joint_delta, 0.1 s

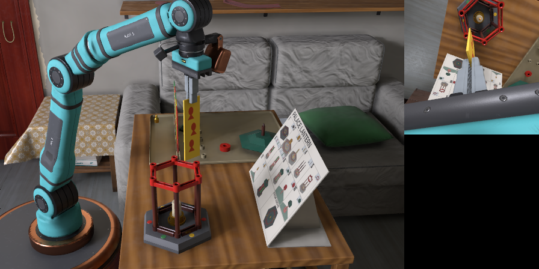R joints 24 15 52 1 113 -74, 686 -276 453, 0 1 -100, -77 64 0, 3. Base. Camera 944 -1379 931, -18 87 -46, 98 21 0

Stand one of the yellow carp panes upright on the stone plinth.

R527511504500486503497 B500500500
